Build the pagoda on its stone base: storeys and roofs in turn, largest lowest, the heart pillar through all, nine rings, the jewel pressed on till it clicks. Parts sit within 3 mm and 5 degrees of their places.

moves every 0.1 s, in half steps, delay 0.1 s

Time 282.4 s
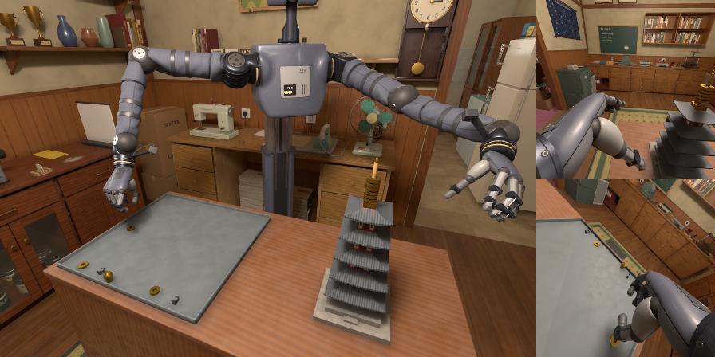C525 R379618442508600499495499400023t516520607i517573608m506543574r490541566l479539560e386505510 L604570374433571478498528596096t515512623i521394624m504394625r487393622l472396602e611535481

R452580540502500502500
R468574532
R482560522
R494544516500500502500
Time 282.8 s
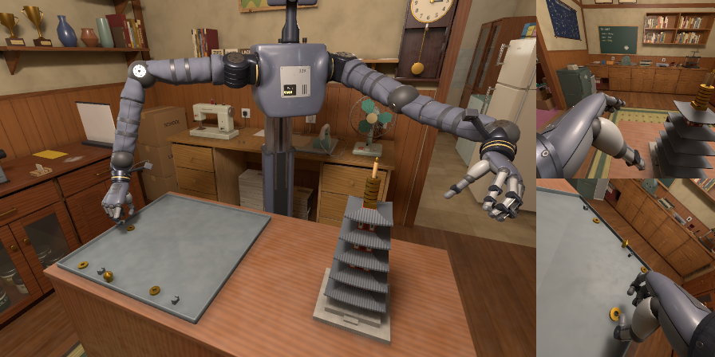C525 R371635449508600499495500400023t516520607i517573608m506543574r490541566l479539560e388516500 L604570374433571478498528596096t515512623i521394624m504394625r487393622l472396602e612535481

R500524510
R500506506
hold
hold
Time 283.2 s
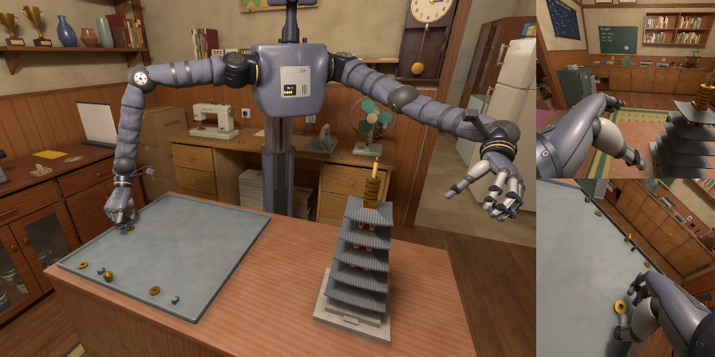C525 R371637450507600499495499400023t516520607i517573608m506543574r490541566l479539560e389518498 L604570374433571478498528596096t515512623i521394624m504394625r487393622l472396602e612535481

R500508500
R500518500
R500524500
R500524500
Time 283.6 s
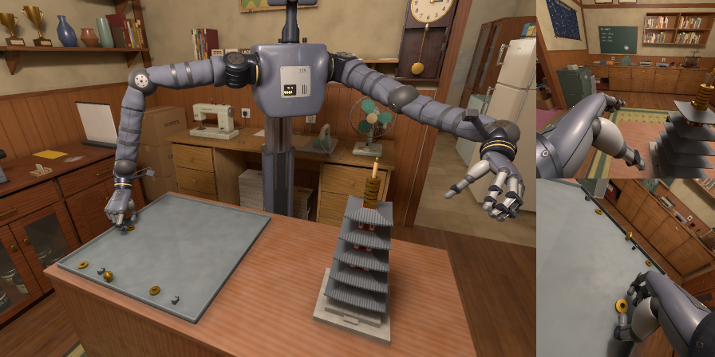C525 R371640450507600499495499400023t516520607i517573608m506543574r490541566l479539560e390521495 L604570374433571478498528596096t515512623i521394624m504394625r487393622l472396602e612535481

R500520500
R502514502
hold
R500502502
